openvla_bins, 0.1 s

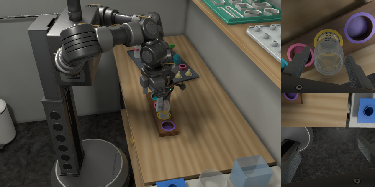R 44 24 1087, 0 79 61, 41 56 -72, 110. L 130 57 1487, -1 79 61, -48 53 -70, 68. Base. Camera 1855, 1 -80 -61

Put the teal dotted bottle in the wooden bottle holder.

128 128 128 128 128 128 255 128 118 126 128 128 128 171 128 128 128
